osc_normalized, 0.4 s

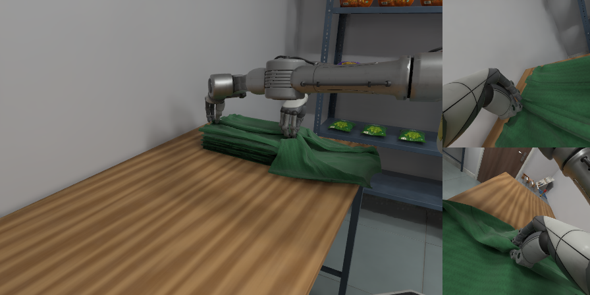R 557 -18 90, 0 4 -100, 8 100 4, 0, tips 18 45 132, 25 61 135, 6 61 135, -11 56 132. L 888 -14 88, 19 -18 -97, -71 66 -26, 0, tips 18 -46 133, 25 -62 135, 6 -62 135, -11 -57 131. Base. Camera 119 1051 475, 53 -76 -36, -82 -57 0

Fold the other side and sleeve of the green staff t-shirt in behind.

[0.000, 0.007, 0.001, 0.000, 0.000, 0.000, 1.00, 0.000, 0.000, -0.006, 0.000, 0.000, 0.000, 0.000, 0.000, 0.000, 0.000, 0.000, 0.000, 0.004, 0.012, 0.000, 0.000, 0.000, 0.000, 0.99, 0.000, 0.000, 0.000, 0.000, 0.000, 0.000, 0.000, 0.000, 0.000, 0.000, 0.000, 0.000, 0.000, 0.000, 0.000]
